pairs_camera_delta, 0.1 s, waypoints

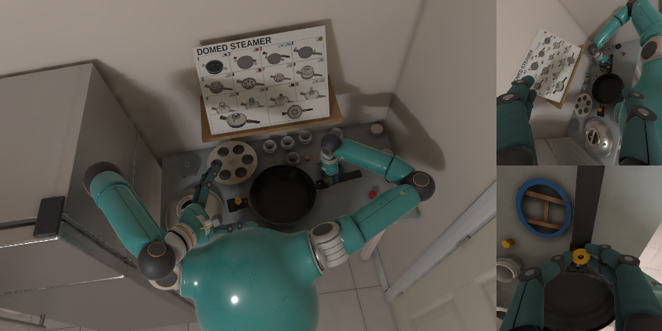R 309 52 1382, 13 54 83, 38 75 -54, 17, tips 0 -17 145, 12 16 146, -12 18 146. L -51 78 838, 53 -44 73, 45 87 21, 126, tips 0 75 145, 12 -74 147, -12 -74 147. Base. Camera 2178, -12 -52 -85

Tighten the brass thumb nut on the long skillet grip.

R: position x=+3 y=+18 z=-12 rotation rx=+0.6 ry=+2.8 rz=+4.3 grip=-15 thumb thumb_x=+0 thumb_y=+28 thumb_z=-15 index index_x=+0 index_y=-19 index_z=-9 middle middle_x=+0 middle_y=-23 middle_z=-10 | L: position x=+0 y=+1 z=+0 | base forward=+0 left=+0 turn_left=+0.0
